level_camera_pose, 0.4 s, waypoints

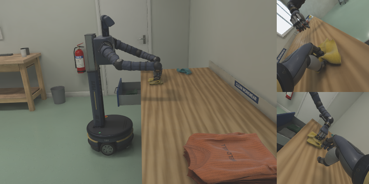R 133 573 1941, 3 93 37, 8 -37 92, 38, tips 15 20 124, 21 73 125, 4 74 125, -13 74 122, -28 76 109. L 141 667 2178, -2 98 -19, 9 19 98, 10, tips 16 -38 122, 20 -63 125, 4 -63 124, -12 -60 122, -28 -61 109. Base. Camera 1490, -2 34 94, 100 4 0
R533643735503593537508463592038t500500500i500500500m500500500r500500500l500500500 L535667794498598481509519598010t500500500i500500500m500500500r500500500l500500500 B500500500

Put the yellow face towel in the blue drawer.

R533643735502593537508463592038t500501500 L535664793497598479509521597000t500489496i500510497m500504499r500501500
